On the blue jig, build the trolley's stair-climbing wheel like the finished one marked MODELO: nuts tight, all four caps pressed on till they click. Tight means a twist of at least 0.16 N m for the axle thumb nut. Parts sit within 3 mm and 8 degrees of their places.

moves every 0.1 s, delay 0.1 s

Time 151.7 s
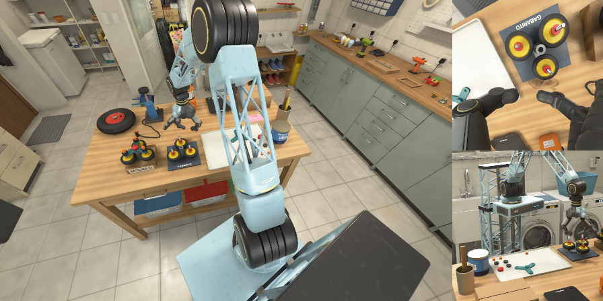C550 R456670436499600500401499514031t500472658i530625657m500526660r470625657e505529358

R552504515500492499500
R551504515500491499500
R550504515500491500500
R551505515500492500500
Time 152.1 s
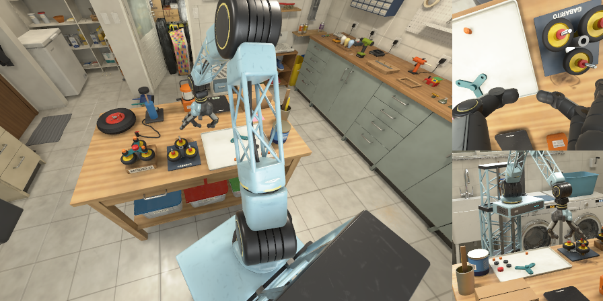C550 R476671441500600500400500502031t500472658i530625657m500526660r470625657e517529360

R551505515500492500500
R549506514500492499500
R548508514500492499500
R546510513500493500500
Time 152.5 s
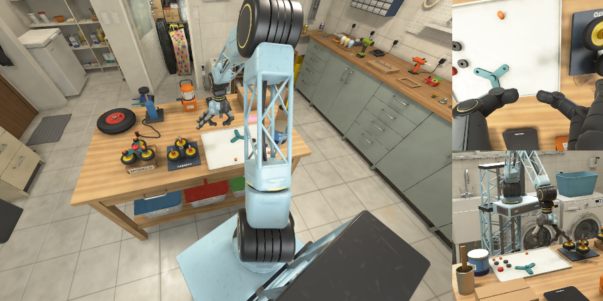C550 R498674447500600500401500489031t500472658i530625657m500526660r470625657e528532363

R543514512501493500500
R540517512501494500500
R534522510500495500500
R526528508500496499500
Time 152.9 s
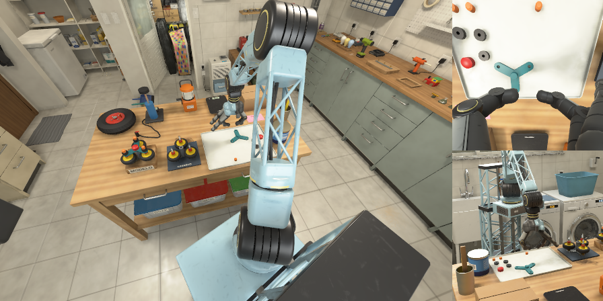C550 R516680453499600500402499479031t500472658i530625657m500526660r470625657e538537368

R517530505500497499500
R508526502
R503518500501499500500
hold
